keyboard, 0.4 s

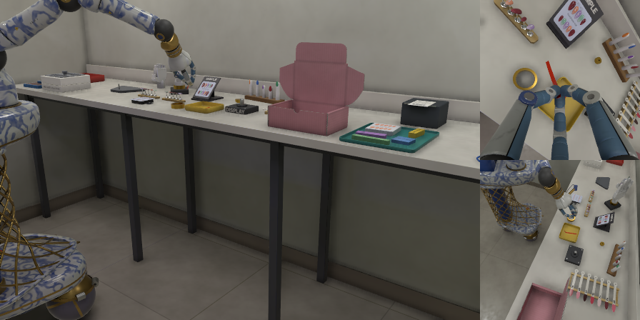R -198 245 1790, 27 78 56, 94 -9 -34, 0, tips 0 -7 147, 7 4 146, -7 4 147. Base. Camera 1153, 0 30 95, 100 1 0

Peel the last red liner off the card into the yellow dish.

> d51 f10 s40 i1 e11 middle 1 -1 0
